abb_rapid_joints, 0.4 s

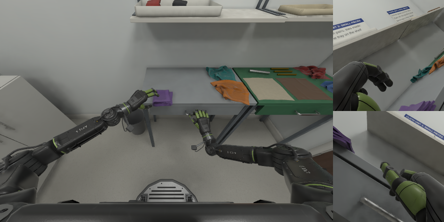R joints 43 42 -100 80 -82 -68 149, 542 -184 690, 88 24 -42, 40 10 91, 0, tips 64 96 80, 23 81 105, 4 84 111, -13 79 105, -32 69 91. L joints 37 49 -56 107 -39 0 91, 530 73 857, 58 -55 -60, -36 49 -80, 60, tips 15 -9 124, 24 -84 125, 7 -84 125, -10 -40 66, -21 -39 59. Torso joints 316. Base. Head 0 50. Camera 99 0 1281, 64 0 -77, 0 -100 0
T_ROB_R: MoveAbsJ [42.9,42.0,-100.5,79.9,-82.3,-67.7,149.3], vmax, fine, tool0;
T_ROB_R: g_MoveTo 0.0;
T_ROB_R: Set_thumb [64.5,95.9,80.1];
T_ROB_R: Set_index [23.2,80.9,104.9];
T_ROB_R: Set_middle [4.5,84.2,110.9];
T_ROB_R: Set_ring [-12.9,78.7,105.5];
T_ROB_R: Set_little [-32.0,68.8,91.1];
T_ROB_L: MoveAbsJ [36.7,48.9,-55.6,107.2,-39.2,-0.4,90.8], vmax, fine, tool0;
T_ROB_L: g_MoveTo 59.9;
T_ROB_L: Set_thumb [14.7,-9.4,123.9];
T_ROB_L: Set_index [23.7,-84.4,124.9];
T_ROB_L: Set_middle [6.8,-84.2,125.1];
T_ROB_L: Set_ring [-9.9,-40.3,65.7];
T_ROB_L: Set_little [-21.1,-39.4,59.2];
Set_torso [316.2];
Set_base [0.0,0.0,0.0];
Set_head [0.0,49.9];

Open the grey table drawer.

T_ROB_R: MoveAbsJ [44.2,38.0,-101.9,72.1,-82.6,-68.0,153.6], vmax, fine, tool0;
T_ROB_R: Set_thumb [64.1,96.2,79.6];
T_ROB_R: Set_index [23.2,80.8,104.8];
T_ROB_R: Set_middle [4.4,84.0,110.9];
T_ROB_R: Set_ring [-12.9,78.6,105.4];
T_ROB_R: Set_little [-31.8,69.1,91.4];
T_ROB_L: MoveAbsJ [43.0,47.7,-68.4,113.9,-31.5,-27.1,86.5], vmax, fine, tool0;
T_ROB_L: g_MoveTo 63.1;
T_ROB_L: Set_thumb [14.8,-8.2,123.9];
T_ROB_L: Set_index [23.6,-85.5,124.9];
T_ROB_L: Set_middle [6.8,-86.0,125.1];
T_ROB_L: Set_ring [-10.0,-40.4,65.9];
T_ROB_L: Set_little [-21.5,-39.5,58.3];
